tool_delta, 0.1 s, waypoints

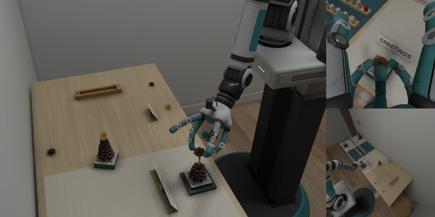R 109 743 781, -48 63 -61, -16 62 76, 79, tips 0 -96 145, 104 -33 136, 15 20 148, 12 -17 94, -23 -8 147. Base. Camera 891, 0 60 80, 100 0 0

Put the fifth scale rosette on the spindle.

R495499501500499500499t500500500i499500500m499499499r500500500l502500499 B500499500
